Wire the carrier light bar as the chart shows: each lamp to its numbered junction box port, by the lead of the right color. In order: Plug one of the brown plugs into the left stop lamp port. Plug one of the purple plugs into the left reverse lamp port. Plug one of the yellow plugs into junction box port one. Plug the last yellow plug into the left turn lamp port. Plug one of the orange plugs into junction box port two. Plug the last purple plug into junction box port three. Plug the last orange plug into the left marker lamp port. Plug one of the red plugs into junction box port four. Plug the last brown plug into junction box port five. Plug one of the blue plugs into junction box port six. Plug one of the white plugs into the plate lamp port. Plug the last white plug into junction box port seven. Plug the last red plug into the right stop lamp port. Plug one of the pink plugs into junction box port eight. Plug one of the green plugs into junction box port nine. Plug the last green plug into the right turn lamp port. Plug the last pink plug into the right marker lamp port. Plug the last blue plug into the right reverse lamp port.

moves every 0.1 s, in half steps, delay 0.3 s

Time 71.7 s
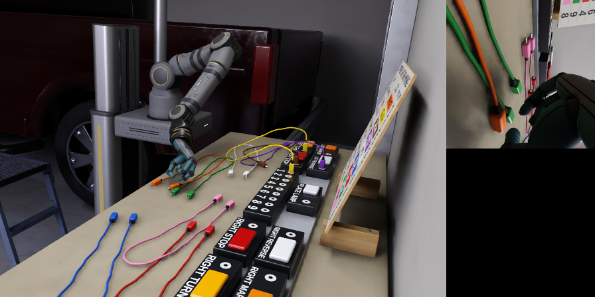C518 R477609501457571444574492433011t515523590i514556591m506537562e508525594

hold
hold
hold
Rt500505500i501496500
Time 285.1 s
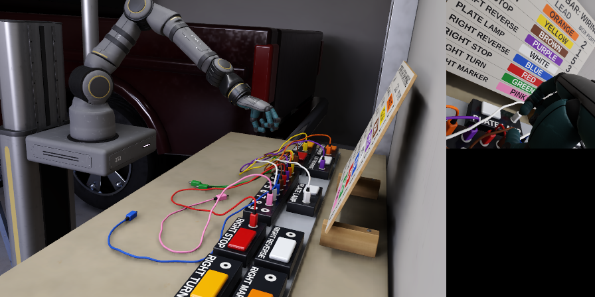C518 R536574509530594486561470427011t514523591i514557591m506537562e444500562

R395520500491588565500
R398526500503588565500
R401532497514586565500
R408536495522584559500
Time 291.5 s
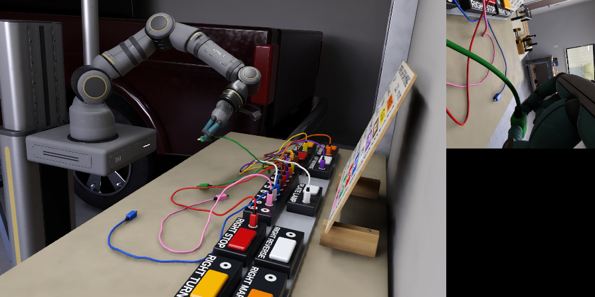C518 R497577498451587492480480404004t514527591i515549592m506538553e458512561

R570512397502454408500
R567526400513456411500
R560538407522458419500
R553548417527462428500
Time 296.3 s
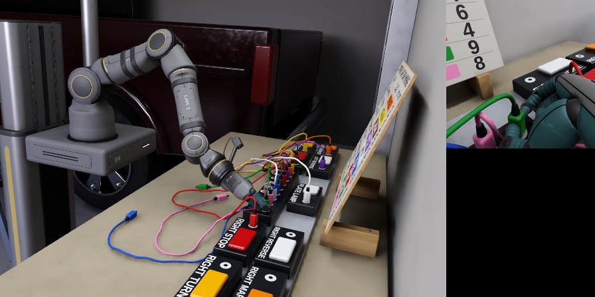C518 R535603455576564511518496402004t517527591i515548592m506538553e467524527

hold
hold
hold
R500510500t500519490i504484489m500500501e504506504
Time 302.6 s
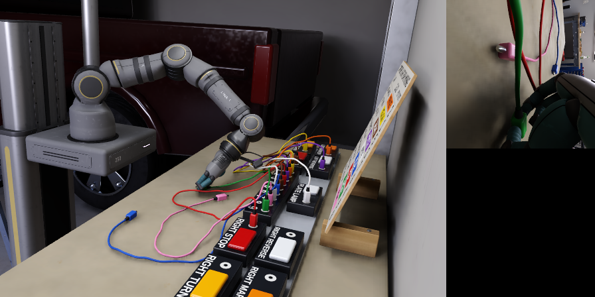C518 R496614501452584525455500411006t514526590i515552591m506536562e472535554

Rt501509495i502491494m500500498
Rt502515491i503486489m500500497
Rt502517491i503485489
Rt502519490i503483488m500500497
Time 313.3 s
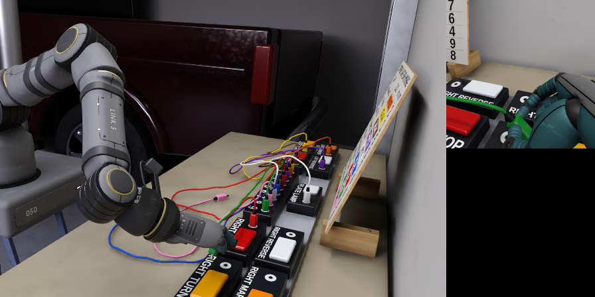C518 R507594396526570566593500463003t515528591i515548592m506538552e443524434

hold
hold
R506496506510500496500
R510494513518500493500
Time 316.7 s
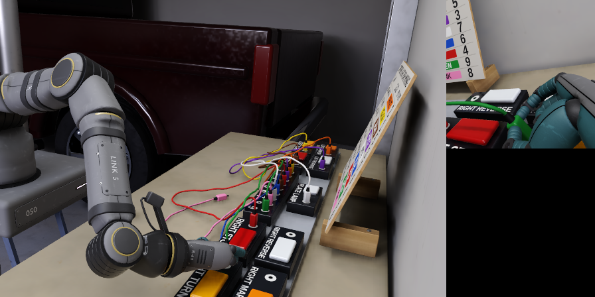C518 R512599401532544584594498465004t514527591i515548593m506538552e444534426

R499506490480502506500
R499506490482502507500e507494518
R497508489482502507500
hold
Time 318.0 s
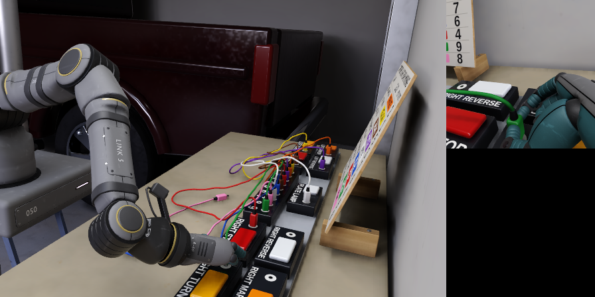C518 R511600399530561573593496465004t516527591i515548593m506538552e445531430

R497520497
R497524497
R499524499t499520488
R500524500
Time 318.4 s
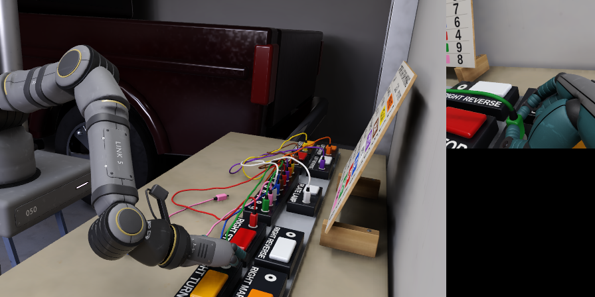C518 R512601399531560574593495465004t516526591i515548592m506538552e445532430

R497522500
Rt501521488i504481487
R497522500
hold
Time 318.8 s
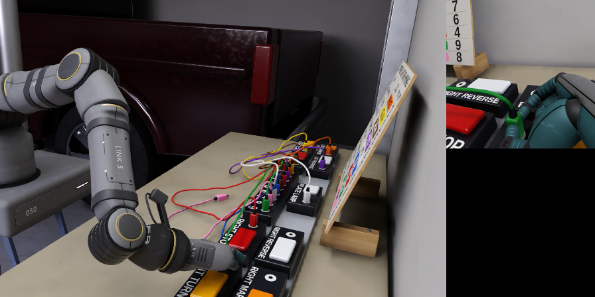C518 R512602399531560574594495465004t516526591i515548592m506538552e445533429

hold
hold
R500508500t499511495i502489494
R499498499t499500500i500499500
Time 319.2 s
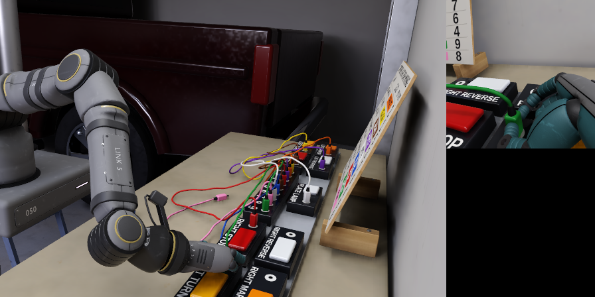C518 R511603399531560574593495465004t519527591i516548592m506538552e445533429

R500494500t499499500i499501500
R500492500t499498500i498502500
R500494500t500498500i499502500
R499494496t500497500i500503500
R494488486t498495500i499507499m500499504
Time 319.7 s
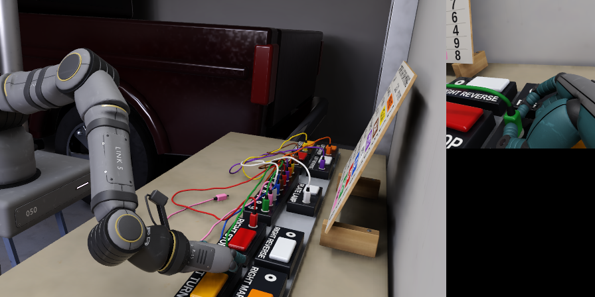C518 R511603398530560574593496465006t519525591i516549593m506538552e445533429

R486480469t497497500i499506499m500499505
R476466442t497500499i499504499
R468452419m500500505
R465432411t498501500m500500505
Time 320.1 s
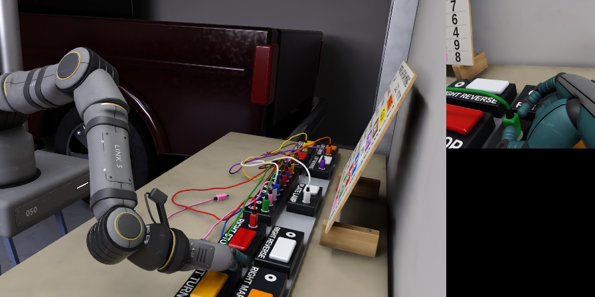C518 R511601398530560574593496465012t518522591i515554592m506538554e445532429

R465416416
R472398432m500499503
R478388449
R486392469
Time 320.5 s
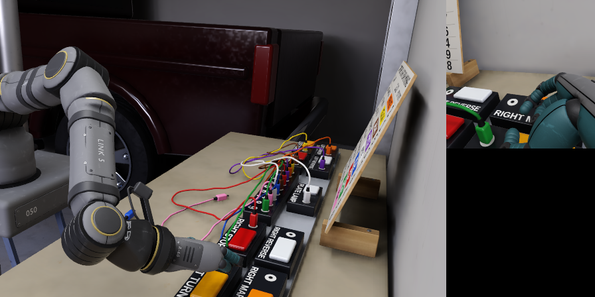C518 R506594386530560574594496465012t515522590i515557592m506537560e442532424

R492408480
R496438493
R499466496
hold
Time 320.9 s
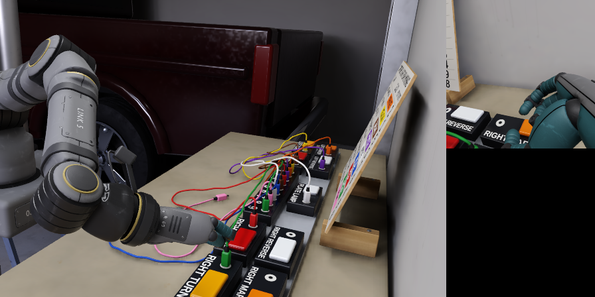C518 R503578378530560574593496465012t514522591i515557592m506536563e438528420

hold
R500498500
hold
B500499500
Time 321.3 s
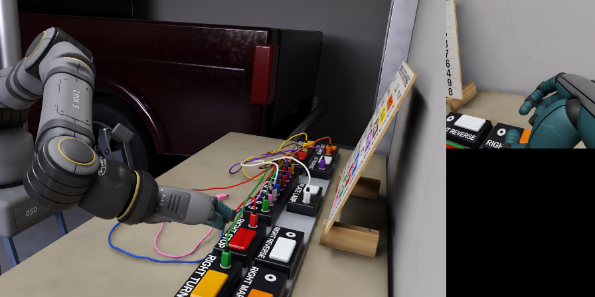C518 R503572378530560574593496465012t514522591i515557592m506536563e436525420

B501490500
B503476500
B505464500
B505463500
B503473500
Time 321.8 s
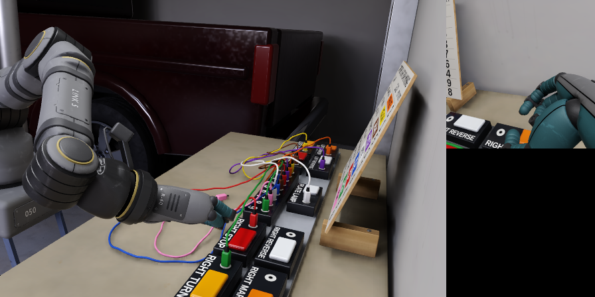C518 R502571376530561574594496465012t514522591i515557592m506536563e436525419

hold
hold
hold
hold
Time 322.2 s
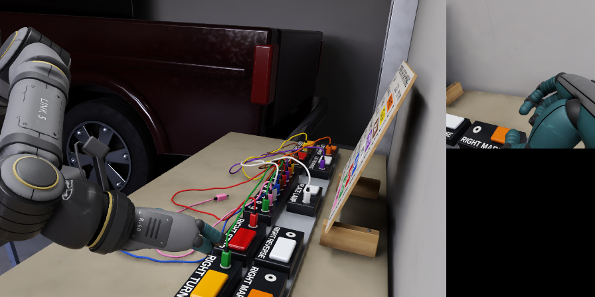C518 R499572362530560574593496465012t514522591i515557592m506536563e433525406

hold
hold
hold
R500498511494492497500
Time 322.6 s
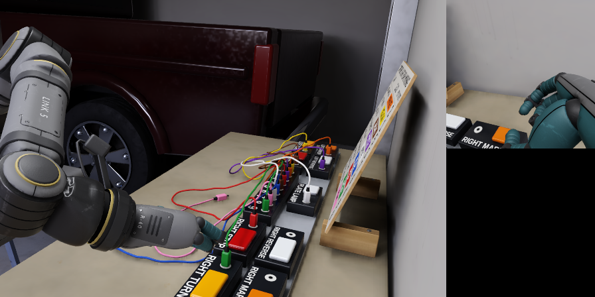C518 R499572363530560574593496465012t514522591i515557592m506536563e433525406

R503498523487484493500
R503498537479474490500
R505498548473468487500
R505498559469462483500
R507496572465456479500
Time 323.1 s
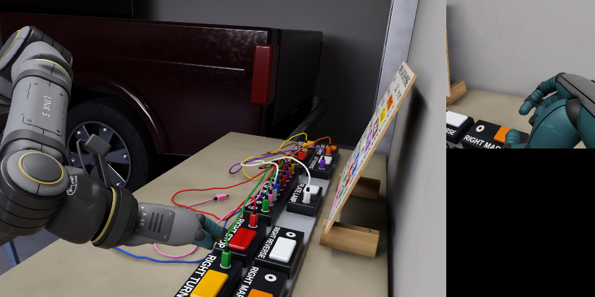C518 R499571365528562573595493469012t514522591i515557592m506536563e433524406

R508496593461448474500
R509498615455440472500
R511500639451434464500
R512500657449428460500
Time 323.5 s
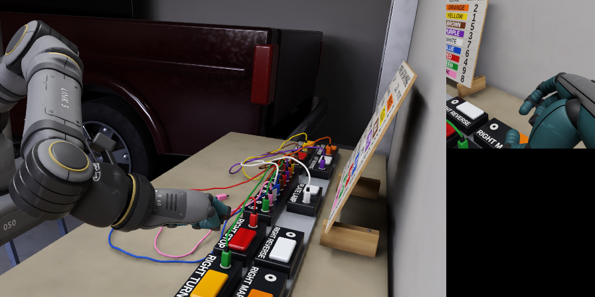C518 R500572374520572566598481491012t514522591i515557592m506536563e434522410

R512502671448424456500
R512504680448422453500e492458598
R510506684451422450500
R510508687454422447500
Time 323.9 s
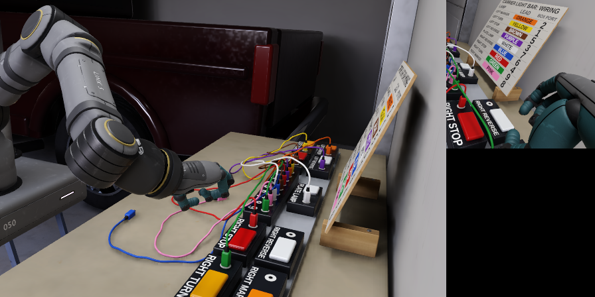C518 R502572394514585551589467531012t514522591i515557592m506536563e435516421

R510512687456422445500
R510514687459422442500
R510520684462422442500
R510524684465422439500
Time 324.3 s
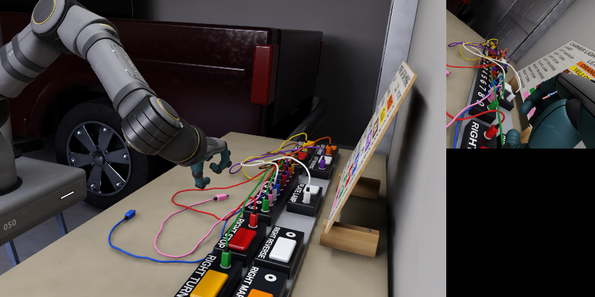C518 R504573422520592533557461573012t514522591i515557592m506536563e433509435

R509530677468422439500e493504564
R509536671472424438500e500514562
R508540653478430441500
R506542632482436445500
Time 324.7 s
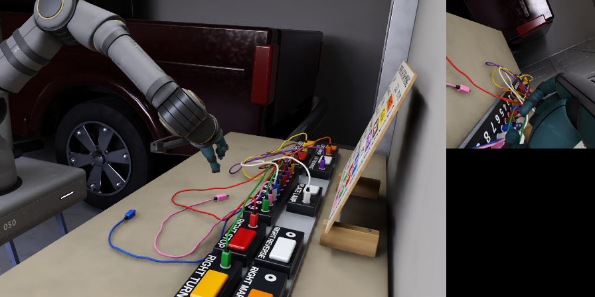C518 R507577451537589525510469595012t514522591i515557592m506536563e430506446

R504546609485444450500
R504552589487452456500
R503576571492462466500
R503596554494474475500
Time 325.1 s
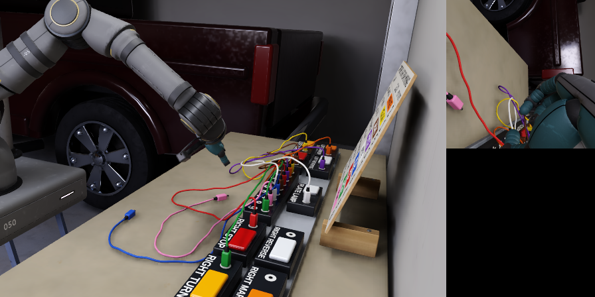C518 R510583475553579531466486593012t514522591i515557592m506536563e431509455

R501606535497484486500
R500596520
R500566506
R499536499
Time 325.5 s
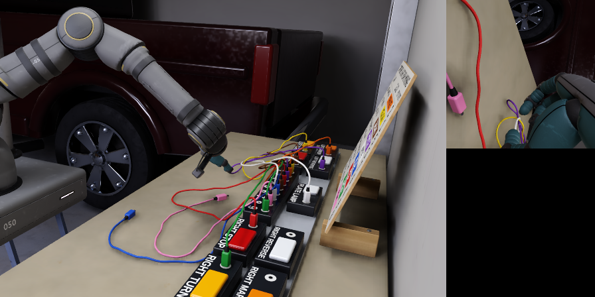C518 R511594487559571539447499585012t514522591i515557592m506536563e434515460

hold
hold
hold
hold
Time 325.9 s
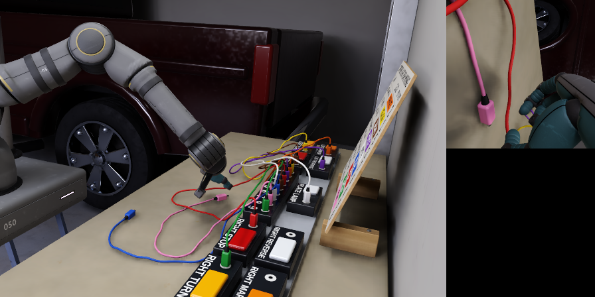C518 R511605488560570540445500583012t514522591i515557592m506536563e439522461

hold
hold
hold
R500496497
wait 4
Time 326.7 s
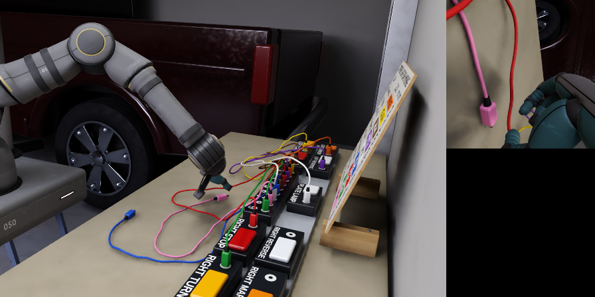C518 R511605488560570540445500583012t514522591i515557592m506536563e439522461

R483504486
R466510474
R456522467500502500500
R461532472
R482542487500502500500e508518506
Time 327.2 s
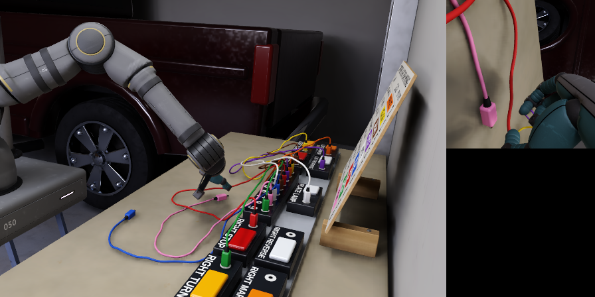C518 R510605487560570540445500583012t514522591i515557592m506536563e439522461

R507542504500502500500
R525534517
R532520521
R527510516
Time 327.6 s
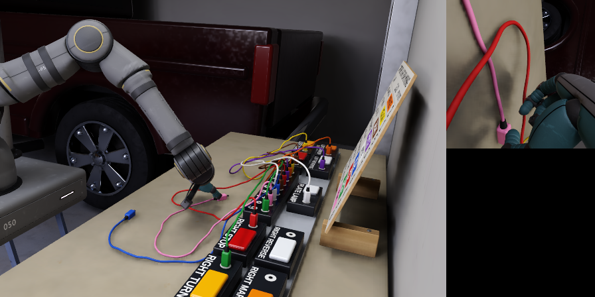C518 R505610484560570539446500584012t514522591i515557592m506536563e438520460

hold
hold
hold
hold
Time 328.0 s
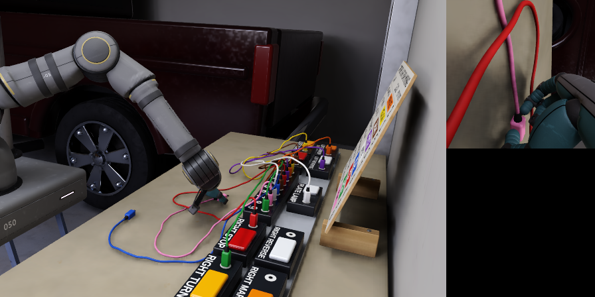C518 R509614487560570539446500584012t514522591i515557592m506536563e441526461

Rt500503500i500497500
Rt500505500i500495500
hold
Ri500495500
Ri500495500
Rt500501500i500495500
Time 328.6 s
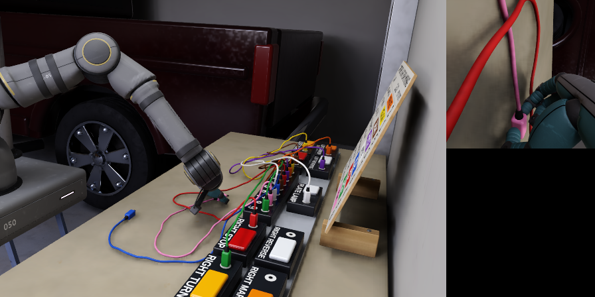C518 R510614487560570539446500584007t514525591i515554592m506536563e441527461

Rt501501498i501496498
Rt501510495i502489494m500500498
Rt503518490i504483489m500500497
Rt502519489i504483488
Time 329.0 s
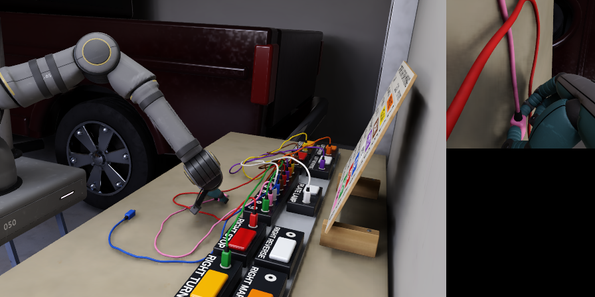C518 R510614487560570539446500584004t514526591i515550592m506536563e441527461

Ri504482488m500500497
Rm500500497
Rt502519489
Rt502520488m500500497
hold
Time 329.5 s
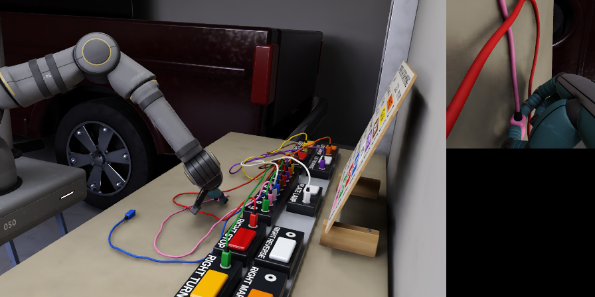C518 R510614487560570539446500584003t515527591i515549592m506536560e441527461

hold
R499478499i504481487m500500498
R499452499
R500412500
R500382497m500501499
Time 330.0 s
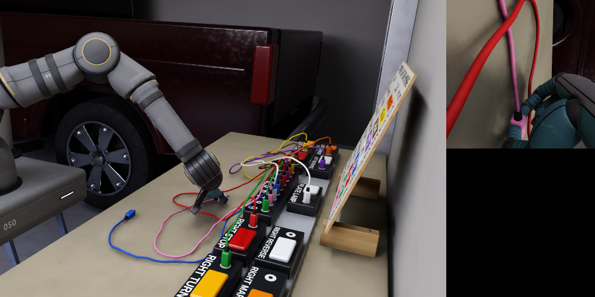C518 R510614487560570539446500584003t515527591i515549592m506536556e441526461

R500362497
R500352492501504504500
R503360477504518516500
R507374459506536528500
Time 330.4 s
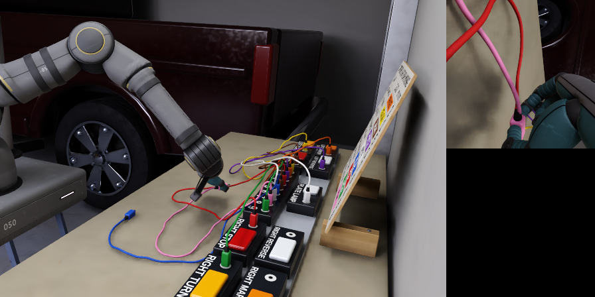C518 R510604487561570539446500584003t515527591i515549592m506537554e437520461

R513400434511554542500
R517426412515568552500e479472479
R522448391521576558500
R525462377525580562500
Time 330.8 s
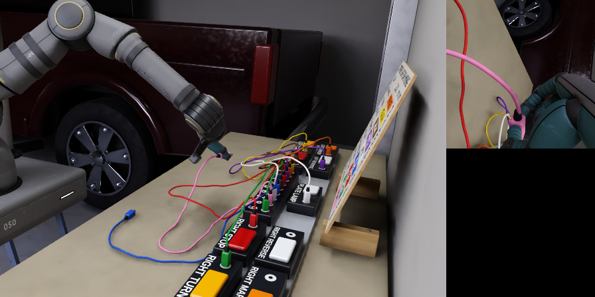C518 R510582485559573535453496588003t515527591i515549592m506537554e430509459

R527472366528582562500
R528480357532582561500
R528490352534584560500
R528496349537584557500
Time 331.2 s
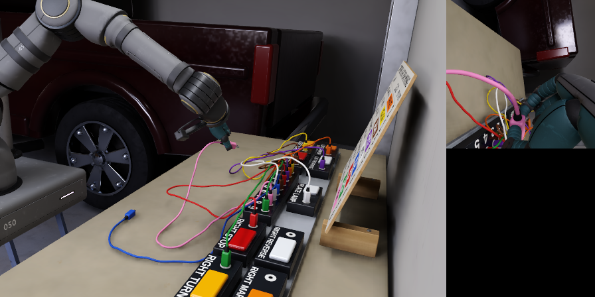C518 R512573469547586522492479597003t514527591i515549592m506537554e427505455

R528504346539584557500
R528510343542584554500
R528520343545584551500
R528526346548584548500
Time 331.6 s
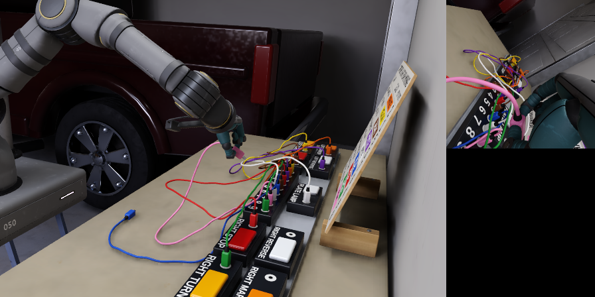C518 R516571447527594522543468584003t514527591i515549592m506537554e430507448

R526536350549582544500
R523542356549580541500
R520548370547574536500
R517550387545568531500
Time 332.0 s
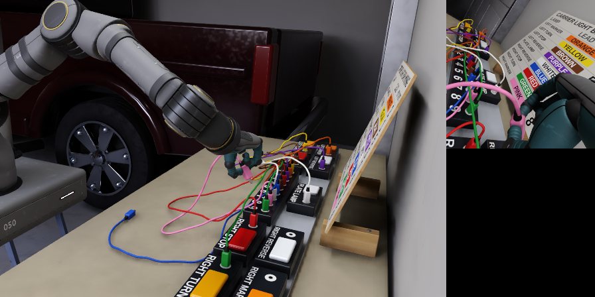C518 R519573424513593536582470548003t514527591i515549593m506537554e436513439

R515550407539558526500
R513552422535552521500
R510558434531546517500
R510566442528542514500
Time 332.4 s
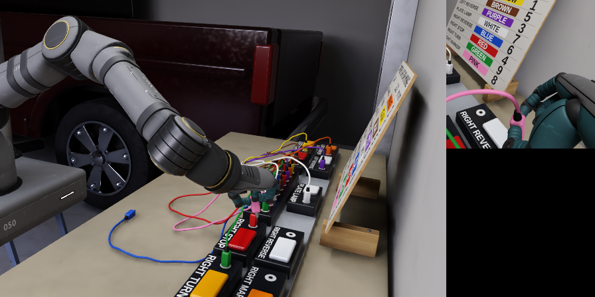C518 R523579403513583554598482504003t514527591i515549593m506537554e440521428

R506570452523532511500
R506568463516522507500
R503550477
R501528487504508501500
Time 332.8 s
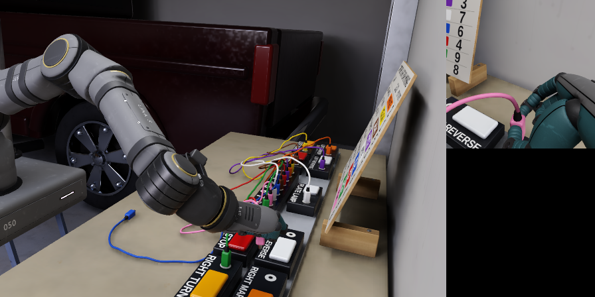C518 R525588392520574564597495476003t514527591i515549593m506537554e442528422

hold
R499502499500502500500
hold
hold
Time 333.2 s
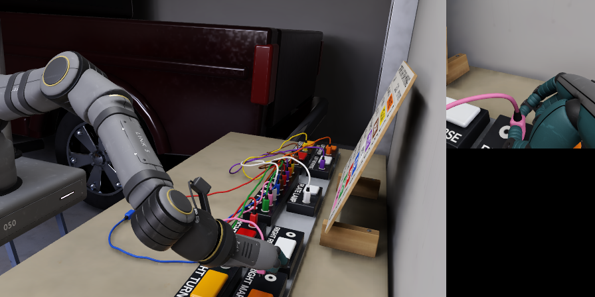C518 R525597388524570567594500467003t514527591i515549593m506537554e443534418

R511498511500500497500
R521500521e508508514
R525504528500500494500
R523508526501500493500
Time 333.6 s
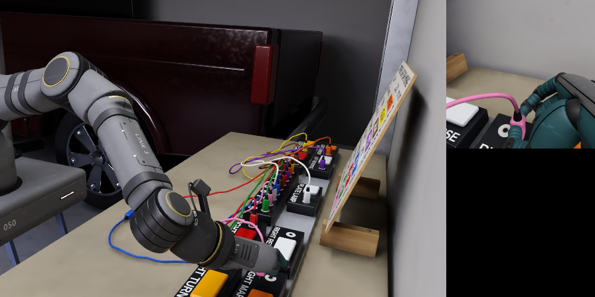C518 R525597388524570567594500466003t514527591i515549593m506537554e443534418

R514510517
R508508509
R504508504500500497500
R503510500
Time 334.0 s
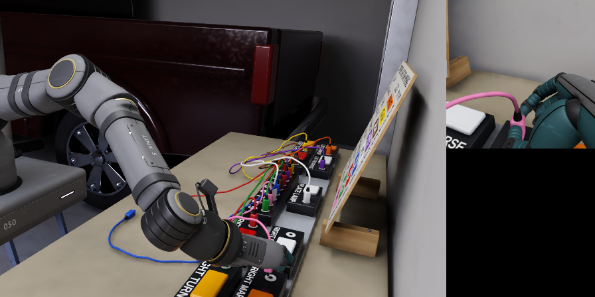C518 R529598391526569567594497466003t514527591i515549593m506537554e444535420

R501510499
R501510499
R501510499
R501512499
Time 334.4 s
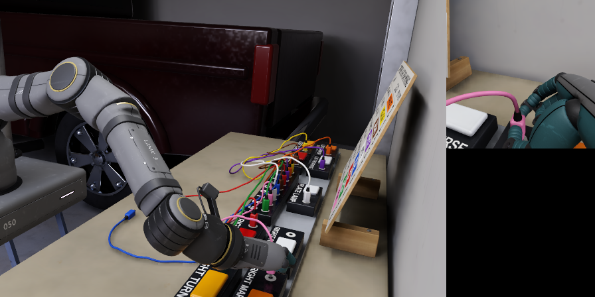C518 R530599392527569567594496466003t514527591i515549593m506537554e445536420

R501514499
R500516500
R500516500
R500518500
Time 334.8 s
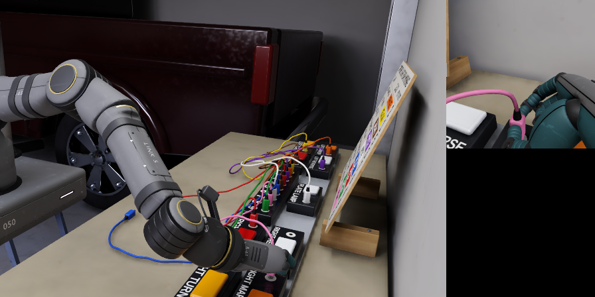C518 R530600392528569567594496466003t515527591i515549593m506537554e445537420

R499520499
R499522499
R499524499
R499526499
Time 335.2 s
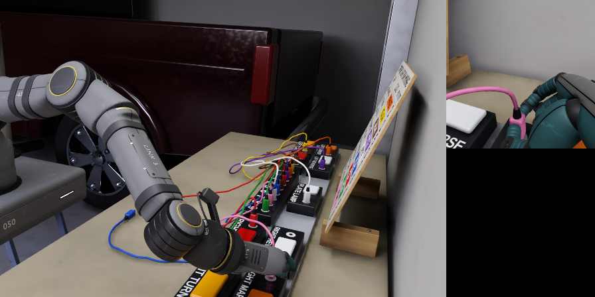C518 R530601392528569567594495466003t516527591i516549592m506537554e445538420

R499524499
R499520499
hold
hold
